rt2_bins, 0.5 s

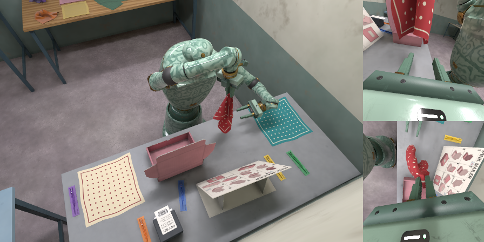R 491 14 1254, 16 14 -98, 90 39 20, 11. L 452 183 945, -13 -98 -17, -99 13 0, 49. Base. Camera 1017 -471 2039, -50 22 -84, 39 92 1

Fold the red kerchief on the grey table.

0 128 128 128 128 128 128 240 120 82 126 128 128 131 172 128 128 128
